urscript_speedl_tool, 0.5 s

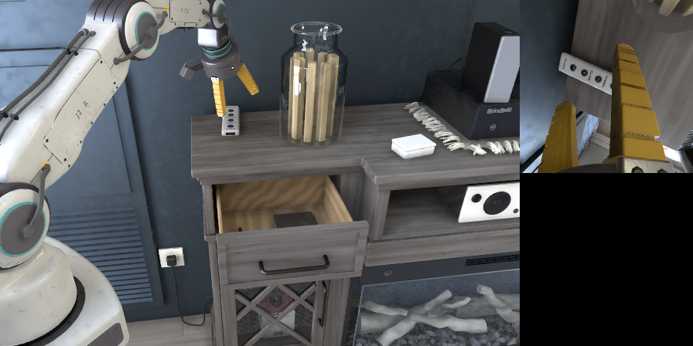R -73 403 1026, 16 92 37, 62 20 -76, 88. Camera 694, 0 52 85, 100 1 0

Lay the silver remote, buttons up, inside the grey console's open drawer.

speedl(in_tool([-0.013, 0.009, 0.029, 0.05, 0.08, 0.00]), a=5)
rq_move(184)
